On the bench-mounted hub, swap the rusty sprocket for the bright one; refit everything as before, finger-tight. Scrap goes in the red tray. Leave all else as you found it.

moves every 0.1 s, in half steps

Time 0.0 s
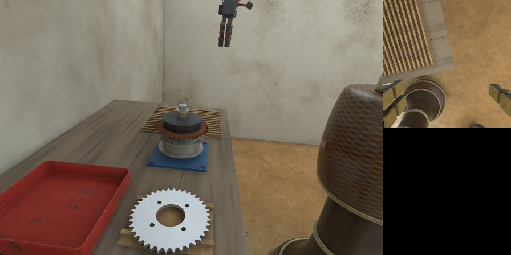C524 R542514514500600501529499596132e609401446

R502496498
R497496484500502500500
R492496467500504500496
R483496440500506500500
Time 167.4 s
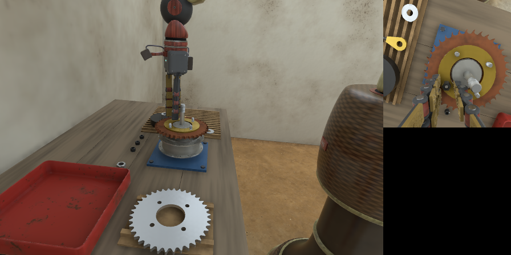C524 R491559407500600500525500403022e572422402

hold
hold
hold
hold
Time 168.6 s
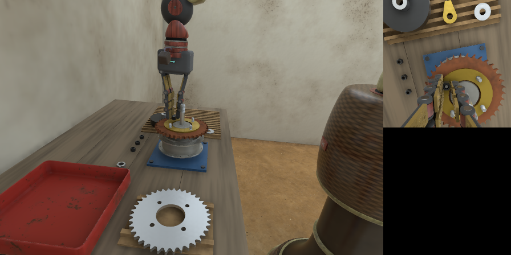C524 R491559408500600500599500486013e573422402

R503496504500374500500
R503496504500374500500
R503496504500374500500
R503496504498374500500
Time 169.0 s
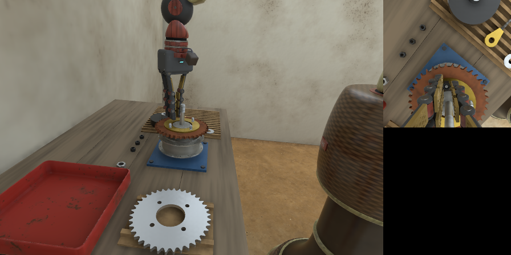C524 R491559408500600500574500567013e573422402

R503496504500384500510
R503496504500424500509
R502496502500468500500
hold
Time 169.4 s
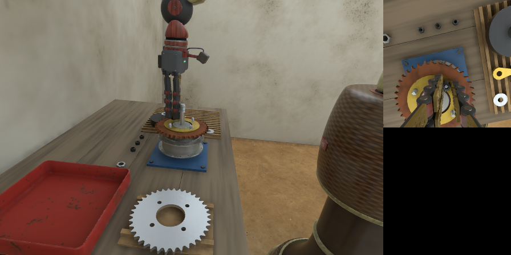C524 R491558408500600500527500596016e573422403

hold
hold
R502496500500508500500
R502496502500548500500
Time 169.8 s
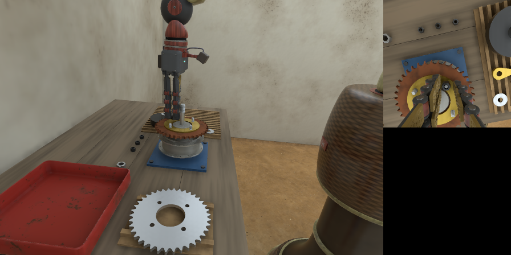C524 R491558408500600500529500596022e573422403

R502496502500594500500
R502496502500620500500
R504496501500624500500
R504496501500624500500
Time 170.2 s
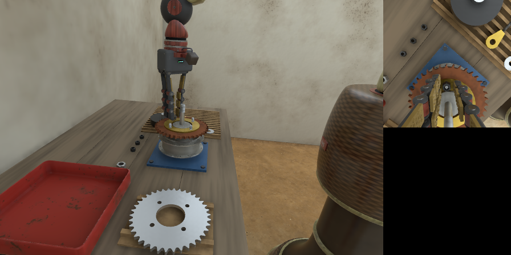C524 R491558408500600500585500552022e573422403

R504496501500626500500
R502496502500626500500
R502496502500626500500
R502496502500624500500
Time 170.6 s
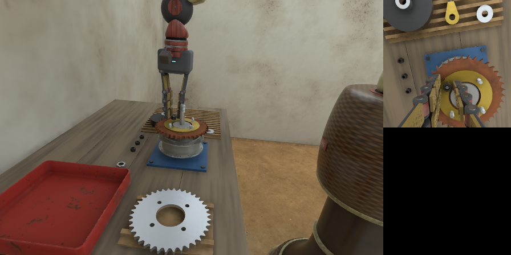C524 R491558408500600500595500468022e573422403

R502496500500624500500
R502498500500626500500
R502498498500618500487
R502496500500576500500
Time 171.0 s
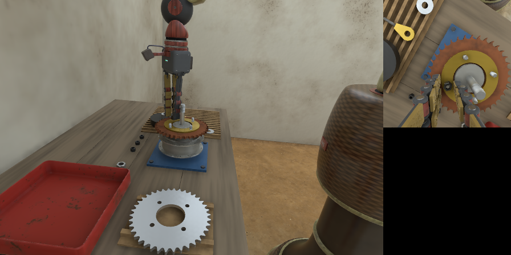C524 R491559408499600500537500407022e573422402

R502496500500532500500
hold
hold
hold
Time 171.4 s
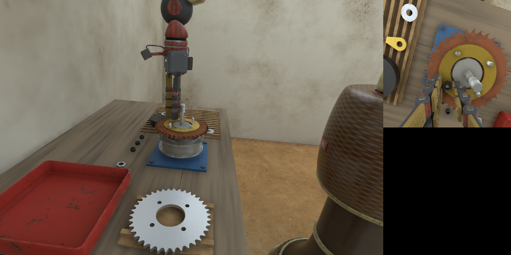C524 R491559408500600500524500403015e573422402

hold
hold
R502496502500492500500
R502494502500452500495
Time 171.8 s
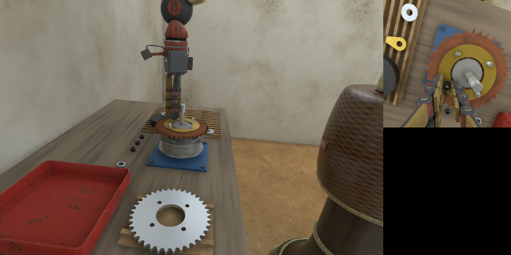C524 R491559408500600500526500403013e573422402

R502494502500406500500
R502494502500380502500
R502494502500376502500
R502494502500376500500
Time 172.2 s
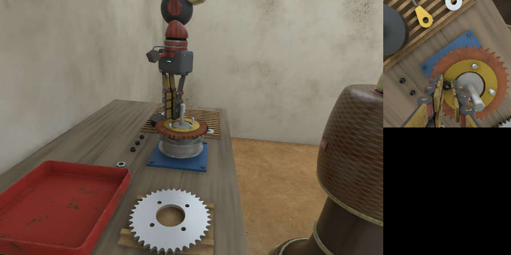C524 R491559408499600500584501445013e573422402

R502494502500374500500
R502494502500374500500
R502494502498374500500
R502494502498376500500
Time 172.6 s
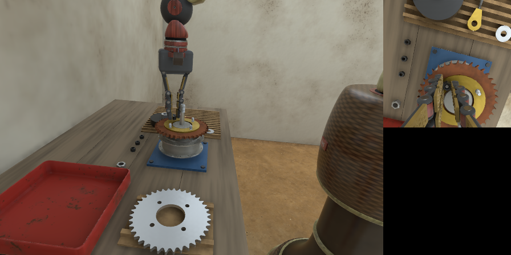C524 R491558408500600500596500529013e573422402

R502494502500376500500
R502494502500374502500
R502494502500382502510
R502494502500424500509
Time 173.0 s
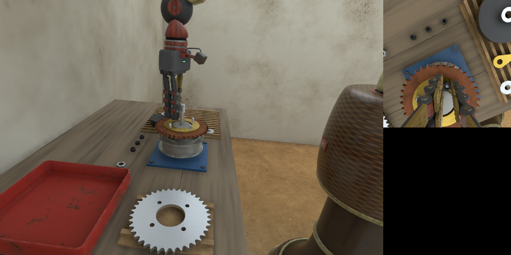C524 R491558408500600500541500591013e573422402

R502496502500468500500
hold
hold
hold
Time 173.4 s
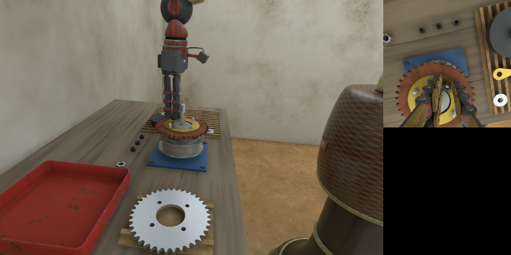C524 R491558408500600500527500596020e573422402

Re488502502
hold
R504496501500508500500
R502494502500548500500
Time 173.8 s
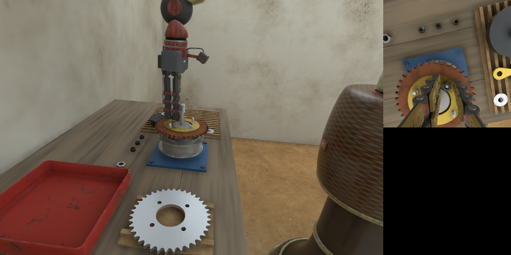C524 R491558408500600500529500596022e572422402

R502496502500592500500
R502496502500620500500
R502496502500626500500
R502496502500626500500
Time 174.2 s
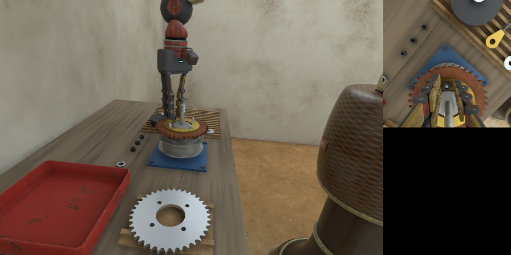C524 R491558408500600500586500552022e572422402

R502496502500624500500
R504496501500624500500
R504496499500626500500
R504496499500626500500
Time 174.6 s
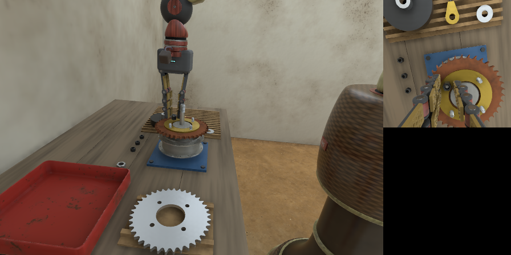C524 R491558408500600500595500468022e572422402

R502496500500626500500
R502496500500624500500
R502496500500616500487
R504496499500576500500
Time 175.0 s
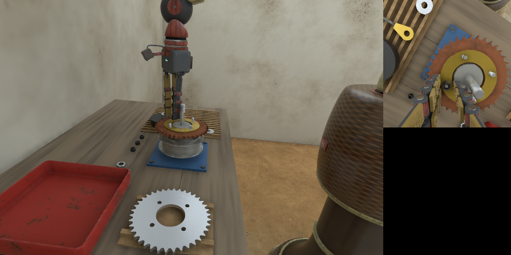C524 R491558408500600500538500407022e572422402

R502496502500532500500
hold
R502496502
hold
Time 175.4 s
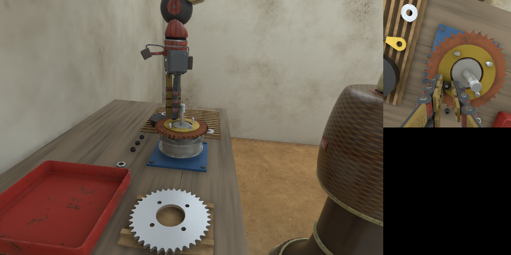C524 R491558408500600500524500403014e572422402

hold
hold
R504496501500500500496
R504496501500500500504
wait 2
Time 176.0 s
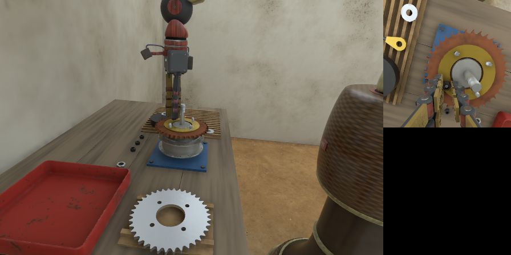C524 R491558408500600500524500403013e573422402

hold
hold
hold
R504496501500452500500
R504496501500404502500
